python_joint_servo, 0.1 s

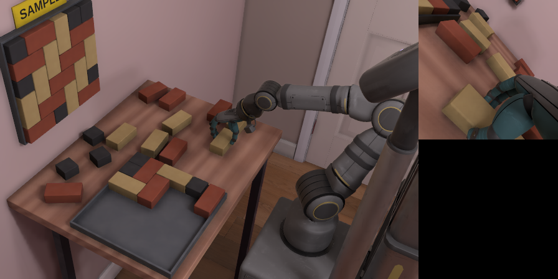R joints -35 -36 -49 135 -30 35 3, 377 -97 29, 1 0 -100, 100 -1 1, 40, tips 13 12 104, 18 65 105, 3 65 105. Torso joints 358. Base. Camera -24 886 940, 31 -69 -66, -88 -47 7
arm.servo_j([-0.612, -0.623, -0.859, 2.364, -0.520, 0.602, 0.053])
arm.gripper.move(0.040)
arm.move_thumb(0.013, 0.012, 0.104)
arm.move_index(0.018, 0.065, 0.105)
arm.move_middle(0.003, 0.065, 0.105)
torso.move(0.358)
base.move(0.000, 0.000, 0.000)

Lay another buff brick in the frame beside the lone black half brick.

arm.servo_j([-0.605, -0.643, -0.818, 2.323, -0.506, 0.669, 0.056])
arm.gripper.move(0.024)
arm.move_thumb(0.015, 0.036, 0.099)
arm.move_index(0.017, 0.050, 0.102)
arm.move_middle(0.003, 0.058, 0.103)
